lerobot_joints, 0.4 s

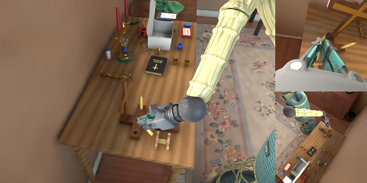R joints 141 10 54 120 80 59 110, 675 83 138, 68 -5 -73, -3 -100 5, 11. Torso joints 422. Camera 540 538 818, 24 -65 -73, -94 -34 -1
{"j1.pos": 141.1, "j2.pos": 10.1, "j3.pos": 53.6, "j4.pos": 120.5, "j5.pos": 79.6, "j6.pos": 58.9, "j7.pos": 109.9, "grip.pos": 10, "t1.pos": 422.0}

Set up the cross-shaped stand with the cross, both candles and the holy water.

{"j1.pos": 141.7, "j2.pos": 4.8, "j3.pos": 50.1, "j4.pos": 124.0, "j5.pos": 61.2, "j6.pos": 66.4, "j7.pos": 129.5, "grip.pos": 7, "t1.pos": 422.0}
